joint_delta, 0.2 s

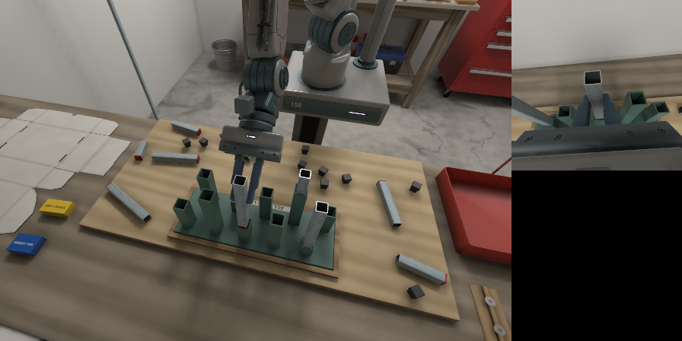R joints 43 30 33 122 -5 -18 -17, 641 -116 184, 80 0 -60, 0 -100 0, 20. Torso joints 571. Base. Camera 873 -30 559, -61 -16 -77, -24 97 -1

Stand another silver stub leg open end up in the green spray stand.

R497508496501499492497481 B500500500
